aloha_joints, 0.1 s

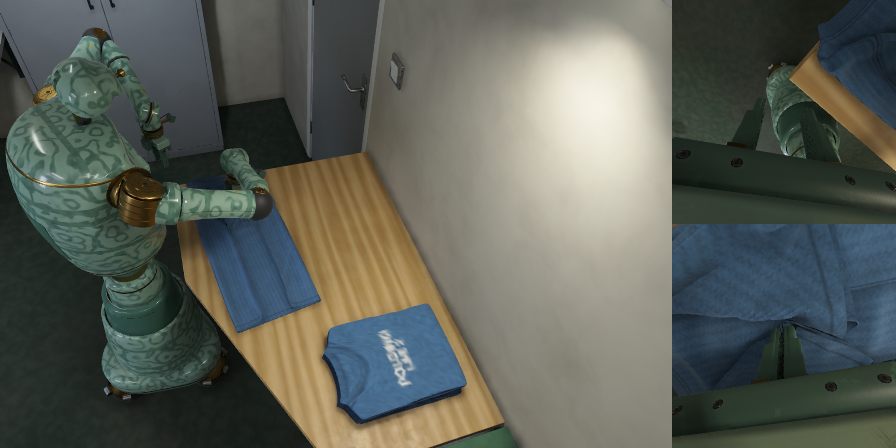R joints 71 22 -97 93 94 -91 120, 420 -70 27, -1 0 -100, -31 -95 0, 3. L joints 104 48 -127 140 92 -78 120, 282 194 126, -1 -1 -100, 5 -100 1, 40. Torso joints 381. Base. Camera -190 -1143 1381, 46 44 -77, 74 -67 5
[1.820, 0.830, -2.220, 2.451, 1.603, -1.353, 2.089, 0.37, 1.241, 0.382, -1.689, 1.619, 1.636, -1.586, 2.090, 0.03, 0.381, 0.000, 0.000, 0.000]

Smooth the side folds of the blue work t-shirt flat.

[1.820, 0.830, -2.220, 2.451, 1.603, -1.353, 2.089, 0.37, 1.255, 0.373, -1.683, 1.609, 1.657, -1.598, 2.080, 0.01, 0.381, 0.000, 0.000, 0.000]
